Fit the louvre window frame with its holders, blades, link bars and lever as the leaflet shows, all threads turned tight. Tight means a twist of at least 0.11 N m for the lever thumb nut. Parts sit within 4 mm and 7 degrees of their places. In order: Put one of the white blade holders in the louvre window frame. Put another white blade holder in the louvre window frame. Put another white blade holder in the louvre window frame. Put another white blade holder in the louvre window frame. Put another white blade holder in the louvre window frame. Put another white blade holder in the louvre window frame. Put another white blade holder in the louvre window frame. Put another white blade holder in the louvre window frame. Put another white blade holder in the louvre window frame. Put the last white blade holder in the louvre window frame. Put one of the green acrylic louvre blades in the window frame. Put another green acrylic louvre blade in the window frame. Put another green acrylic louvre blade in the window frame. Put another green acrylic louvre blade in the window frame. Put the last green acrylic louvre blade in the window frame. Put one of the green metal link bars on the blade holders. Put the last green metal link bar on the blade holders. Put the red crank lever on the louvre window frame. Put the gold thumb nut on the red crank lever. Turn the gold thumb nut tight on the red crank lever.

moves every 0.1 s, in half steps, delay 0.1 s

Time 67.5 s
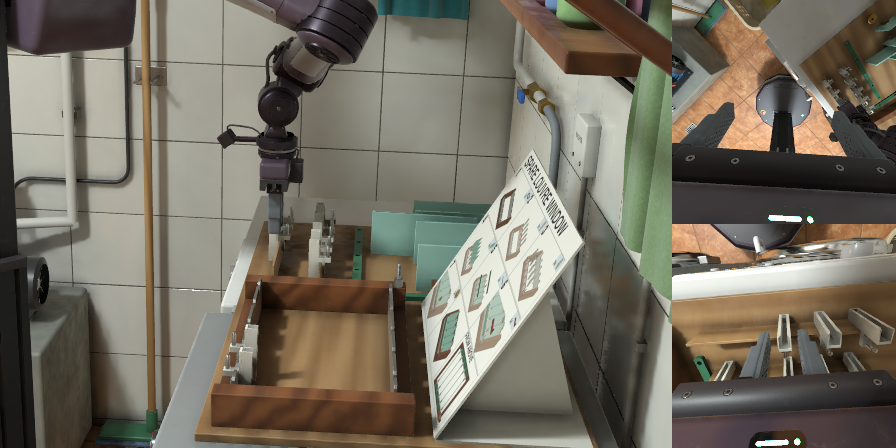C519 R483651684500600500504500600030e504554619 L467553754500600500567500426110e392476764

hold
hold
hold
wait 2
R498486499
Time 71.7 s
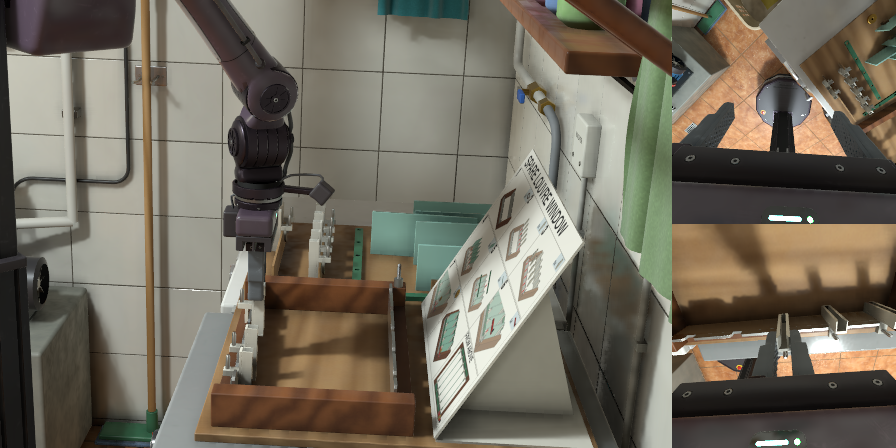C519 R481644589500600500496500400013e443513563 L468553754500600500567500426110e392477764

R494530502
R498526501
R498518499
R496512499
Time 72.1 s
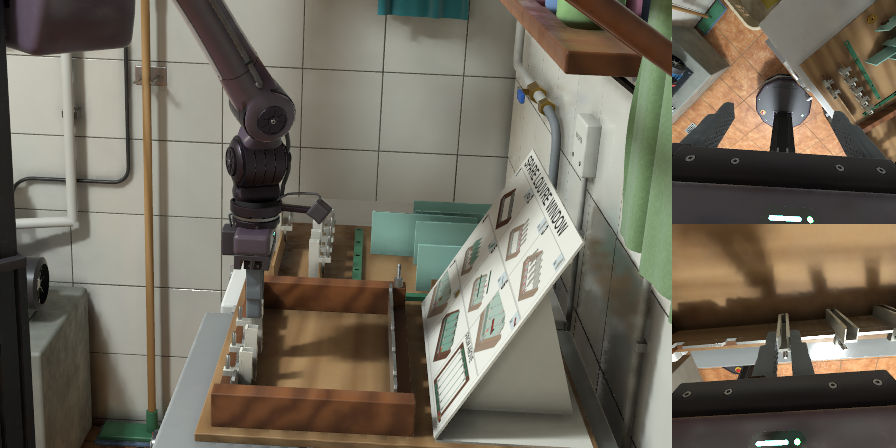C519 R480650589500600500496500400013e448517563 L468553754500600500567500426110e392477764

R496506501
R496500501e498508499
hold
hold
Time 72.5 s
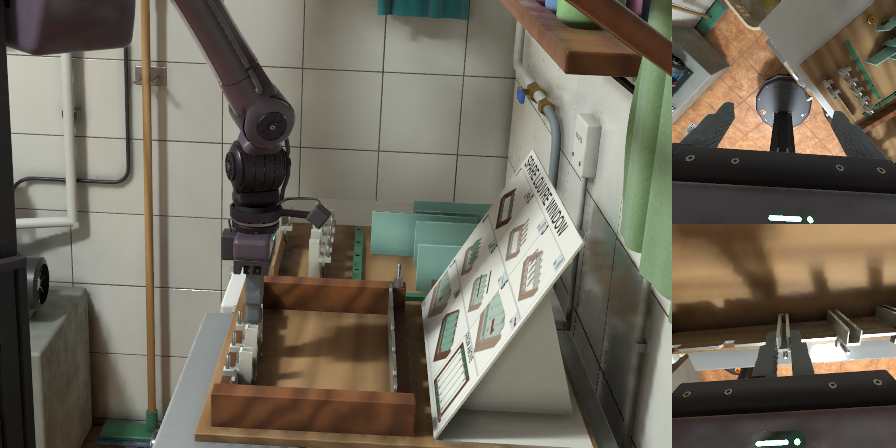C519 R480651589500600500496500400013e448518563 L467553754500600500567500426110e392477764

hold
R498500501500500500517
hold
hold
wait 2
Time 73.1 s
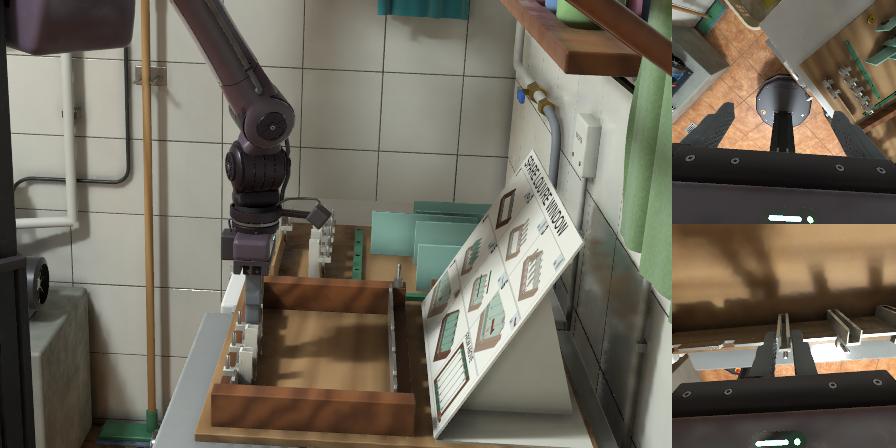C519 R480652589500600500496500400025e448518563 L467553754500600500567500426110e392477764

hold
R498496501
R498484501
R497468503
R495448518500494500500
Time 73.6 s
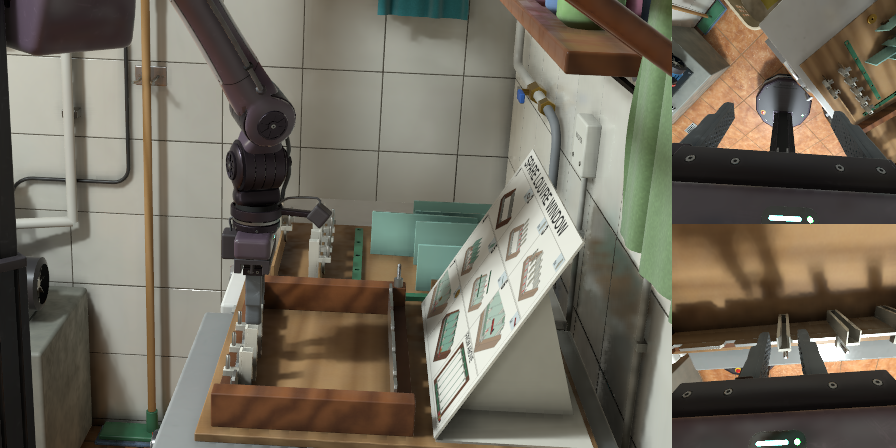C519 R480650589500600500496500400030e448517563 L468553754500600500567500426110e392477764

R496434538500484500500
R499450571500462500500
R500474599500436500500e549508505
R503490601500422500500e569526510
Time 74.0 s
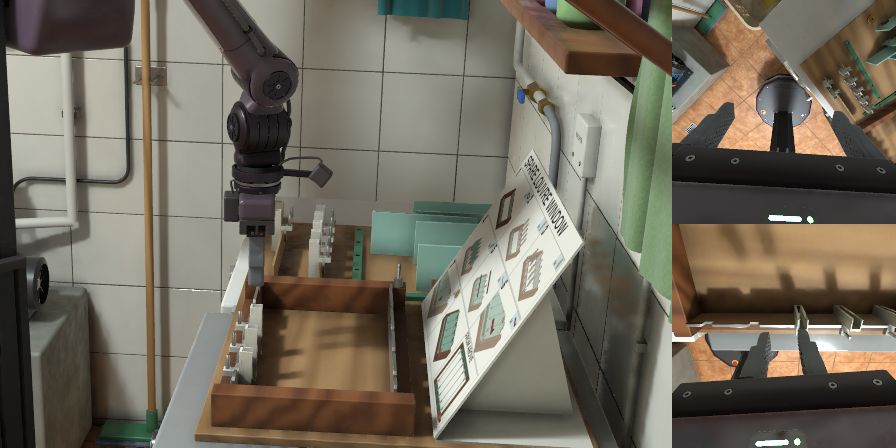C519 R480639598500600500511500401030e445512564 L467552754500600500567500426110e392477764

R502496591500416500500e577528516
R499498585500414500500e578530520
R497498586500414500500
R499498585500416500500
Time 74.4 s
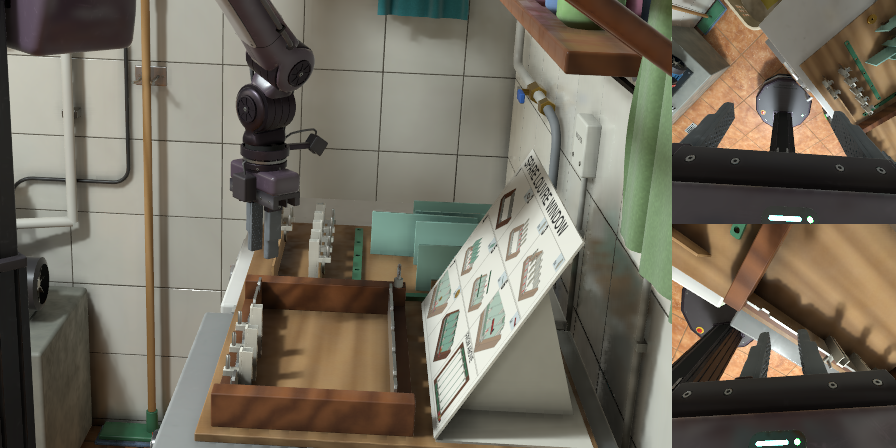C519 R481638619500600500568500427030e461517567 L468553754500600500567500426110e392477764

R499498585500416500500
R499498585500416500500
R501500585500416500500
R501500585500414500500
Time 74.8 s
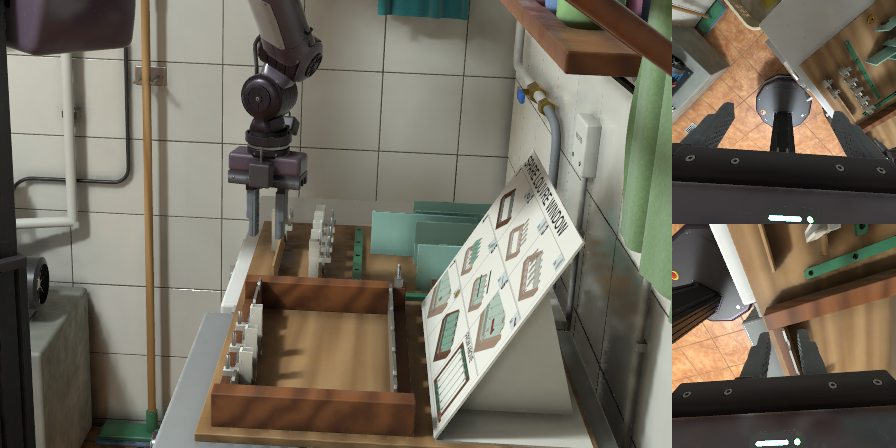C519 R482637638500600500599500484030e480526576 L467553754500600500567500426110e392477764

R499498585500414500500
R499498585500416500500
R499498585502416499500e557528588
R501498585501416498500
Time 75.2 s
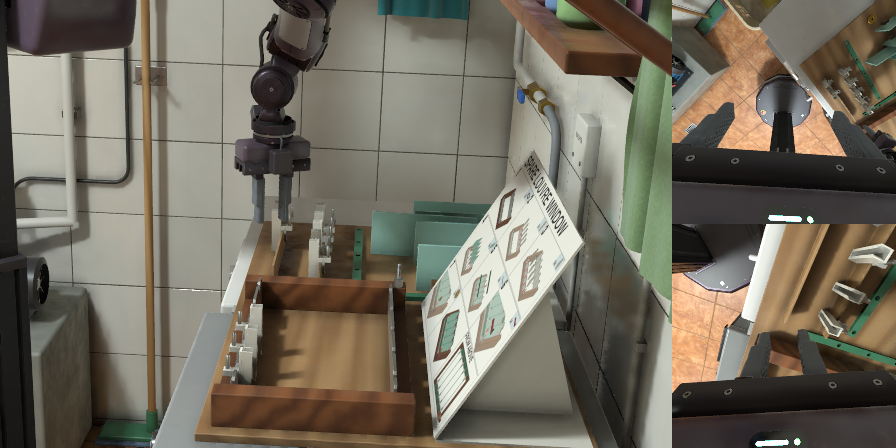C519 R482638657500600500588501548030e495535592 L468553754500600500567500426110e392477764

R501498585499416498500
R498498590500416500500
R499498596500420500500
R500502598500436500500
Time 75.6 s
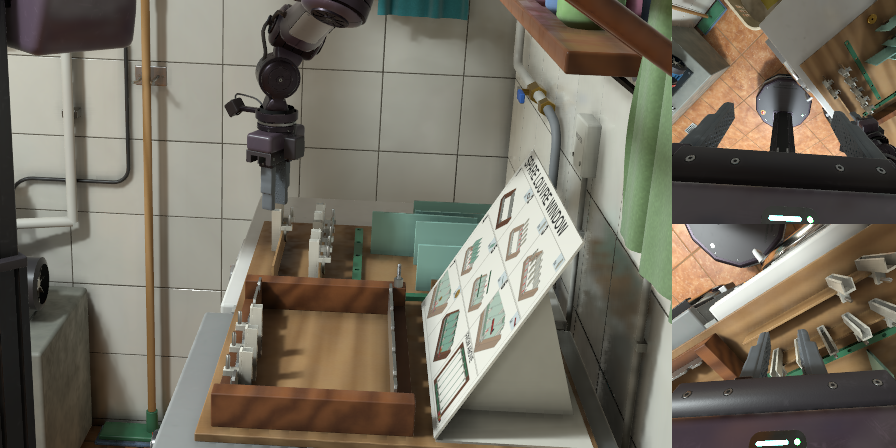C519 R483638677500600500540500592030e505540612 L468553754500600500567500426110e392476764

R498506592500456500500
R499510565502478499500e505506571
R497512536502492499500
R497508511
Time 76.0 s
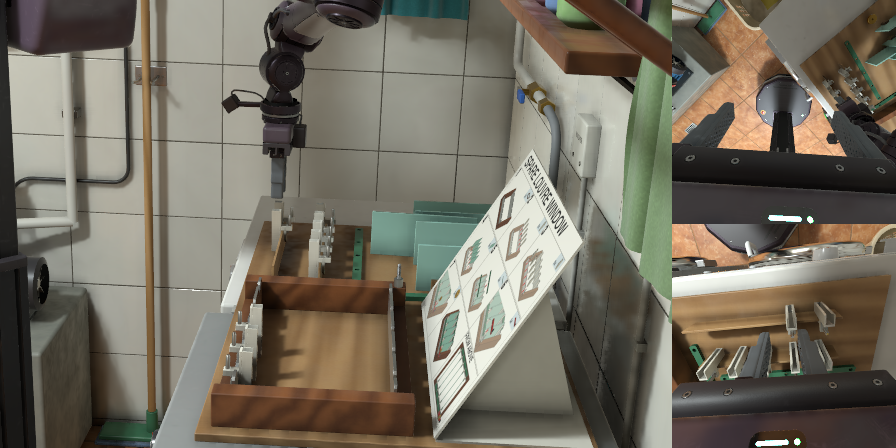C519 R483639696500600500505500600030e509543632 L468553755500600500567500426110e392476764

hold
hold
R498498501
hold
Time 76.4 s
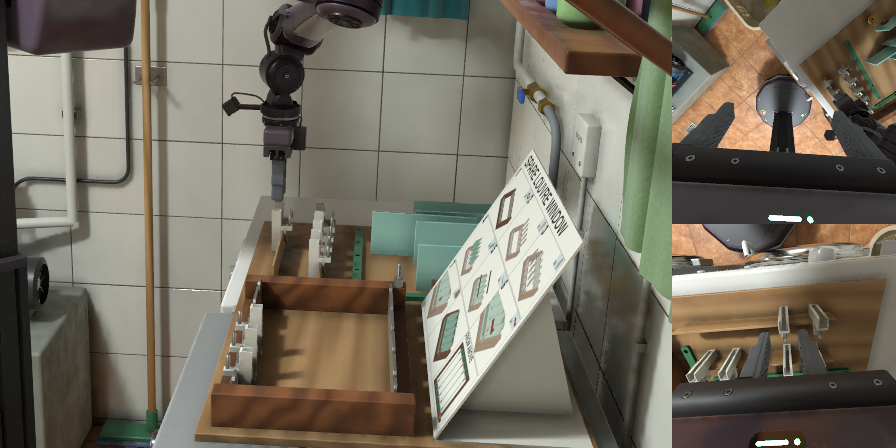C519 R483641697500600500504500600030e509543634 L467552754500600500567500426110e392476764

hold
hold
R498498501
hold
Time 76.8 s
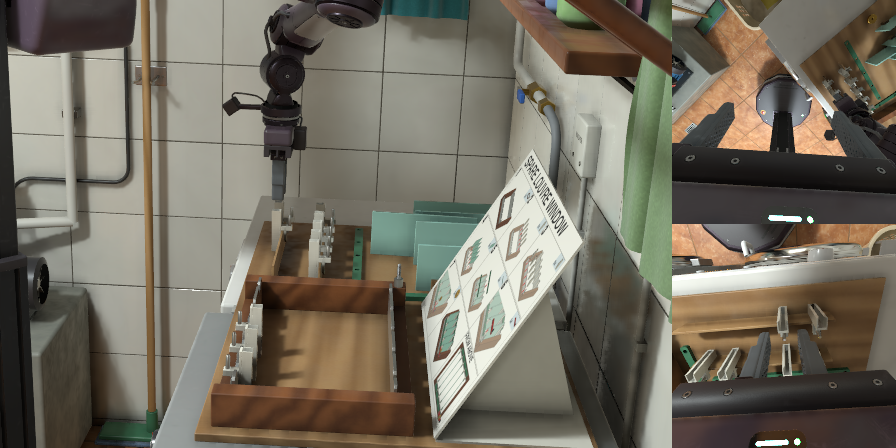C519 R483641697500600500504500600030e509543634 L468553754500600500567500426110e392476764

hold
hold
R496510499
R495522497
R497536497
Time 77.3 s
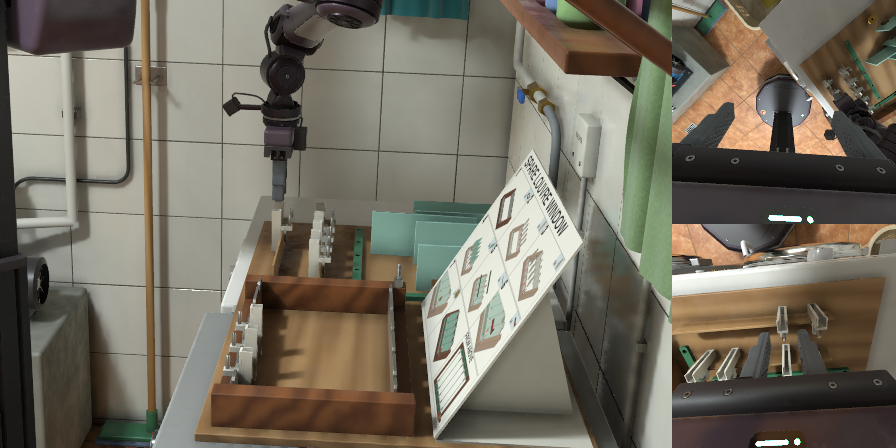C519 R483641697500600500505500600030e509544634 L468552754500600500567500426110e392476764

R498546499499500498500
R498538501
R498522501
R498508499
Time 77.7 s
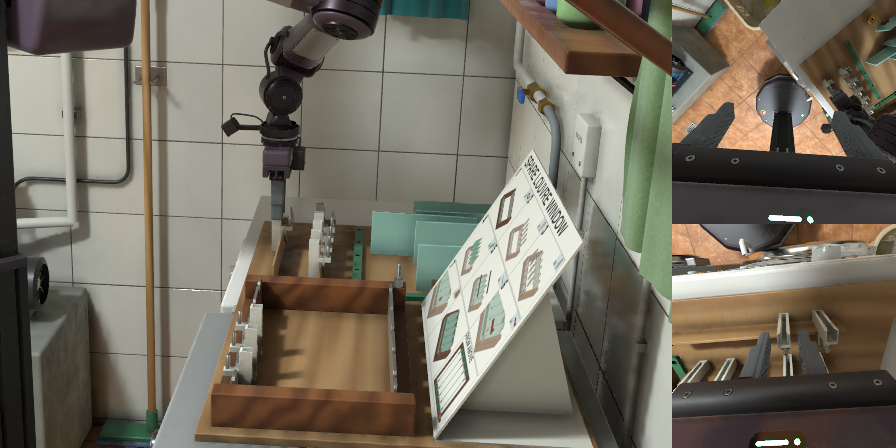C519 R483650697500600500504500600030e508548636 L468553754500600500567500426110e392476764

R496502499
hold
R498498501500500500470
R498498501
hold
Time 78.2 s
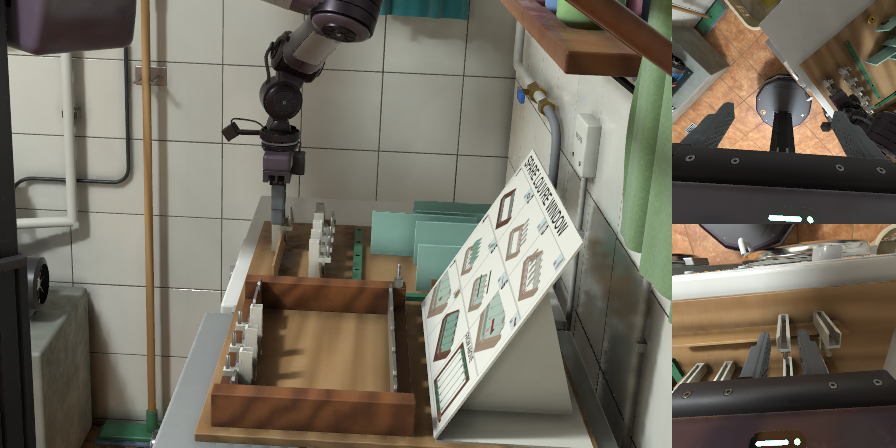C519 R483652697500600500505500600030e508548636 L467552754500600500567500426110e392476764

hold
hold
hold
hold
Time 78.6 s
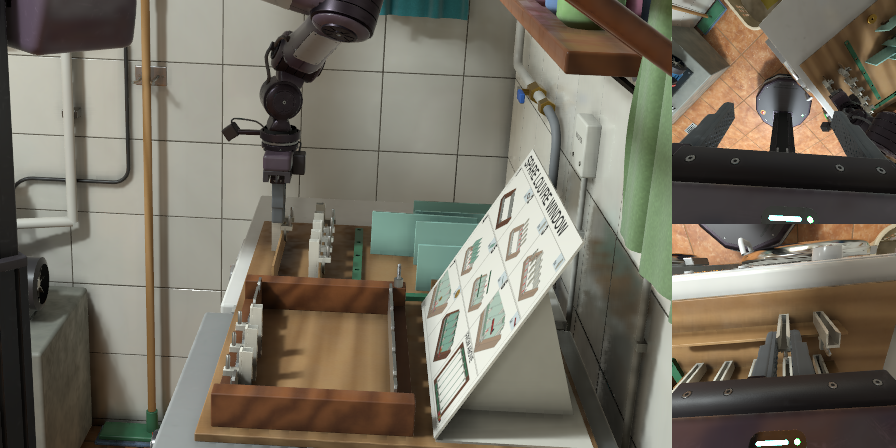C519 R483652697500600500505500600013e508548636 L468553754500600500567500426110e392476764

hold
hold
hold
R498498499
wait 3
R498486499
R498470499
R496444499
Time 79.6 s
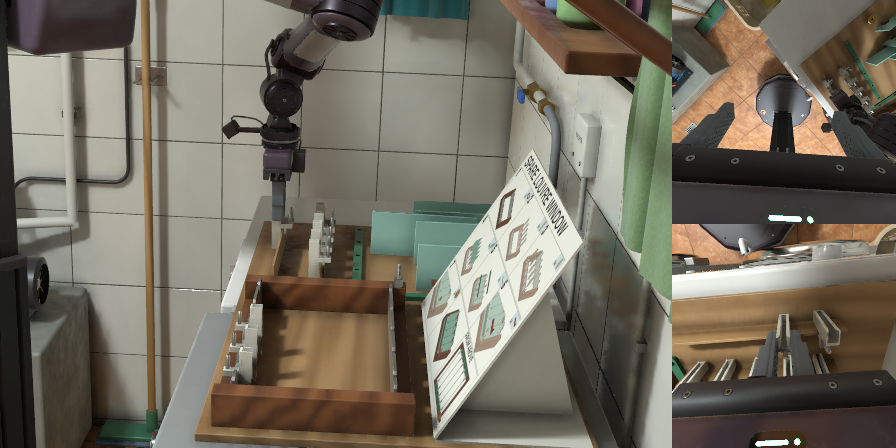C519 R483650697500600500504500600013e508548635 L468553754500600500567500426110e392476764

R496422495500504500500
R498408471500526500500e507454465
R497408445498550501500e504448445
R496436426498568501500e496462424
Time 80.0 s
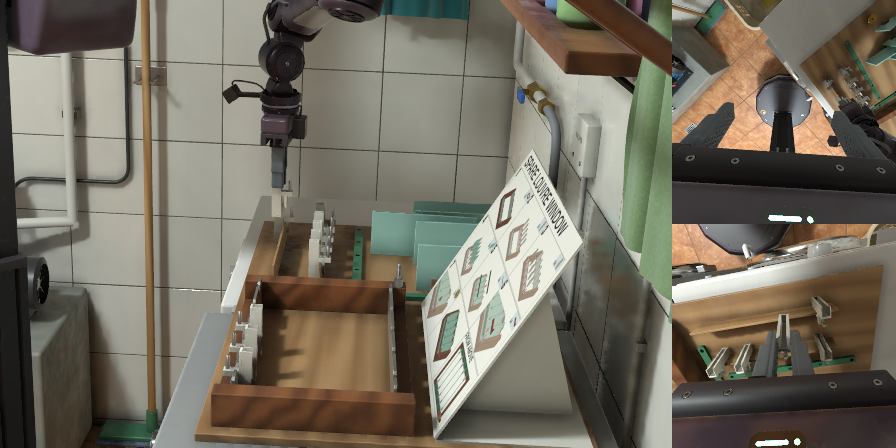C519 R483632693500600501518499598013e509541630 L468553755500600500567500426110e392476764

R496470416500582500500
R495490414500588500500
R496496416498590501500
R496498418498590501500
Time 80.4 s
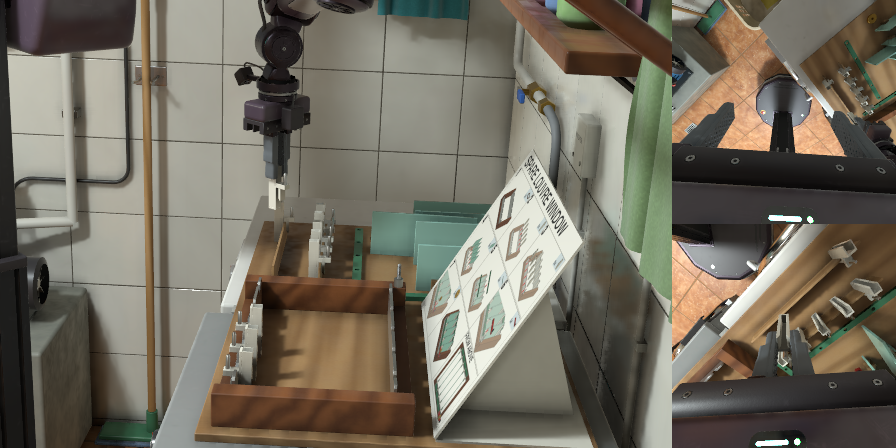C519 R483626675500600501573499569013e505535611 L468552754500600500567500426110e392477764

R495500421500588500500
R494500419500588500500
R496498418500588500500
R496498418500588500500
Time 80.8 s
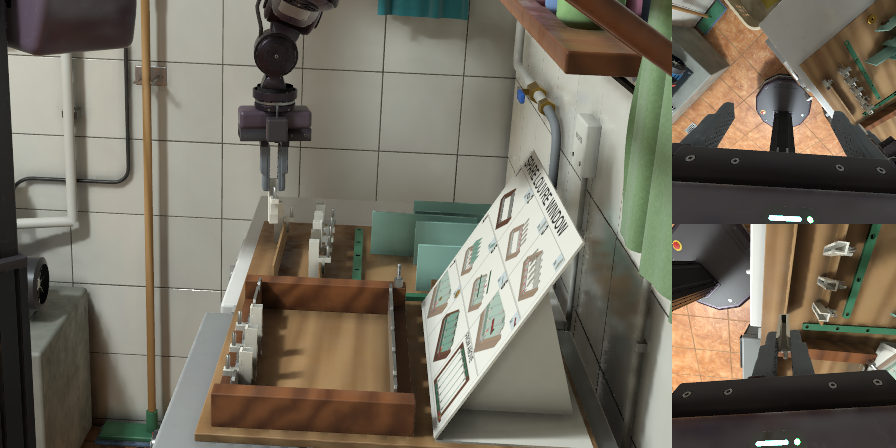C519 R483626656500600500600500507013e495532591 L468553754500600500567500426110e392477764

R496500418500588500500
R496500418500588500500e413470433
R494498419500586500500e404476439
R495498421500588500500
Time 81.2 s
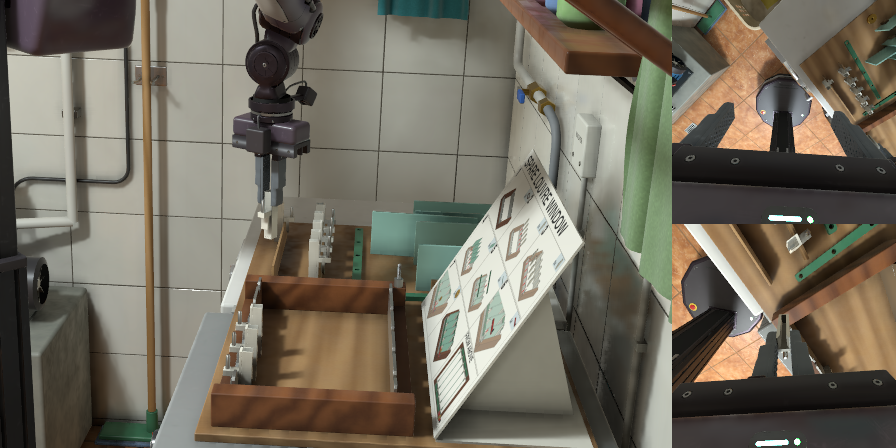C519 R482626638500600500582500442013e476525574 L468553754500600500567500426110e392477764

R494500419500588500500
R495502414500586500500e400474469
R496508412500584500500e402480477
R496528416500568500500
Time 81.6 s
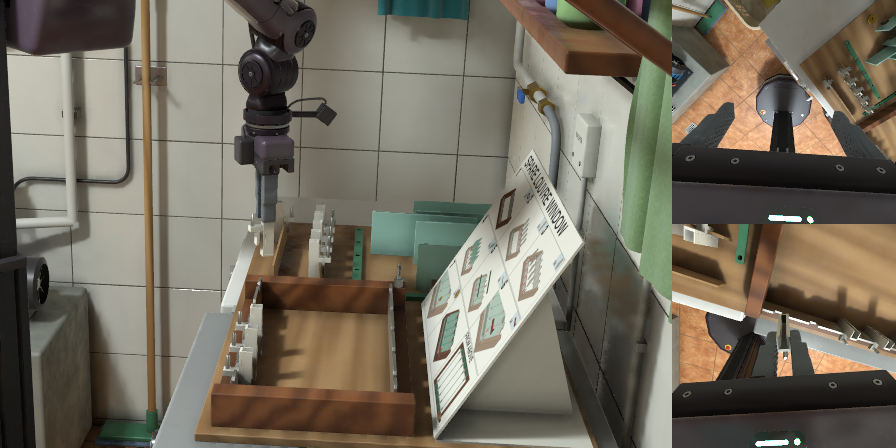C519 R482626619500600500527500404013e453519564 L467553754500600500567500426110e392477764

R496546424500548500500
R498546455500526500500
R500534484
R499518498
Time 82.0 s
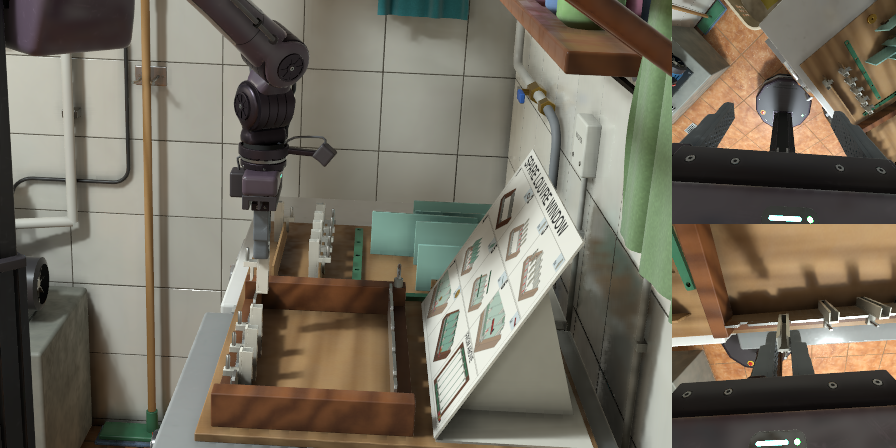C519 R481636606500600500496500400013e444517563 L467552754500600500567500426110e392477764

hold
hold
hold
R496502499
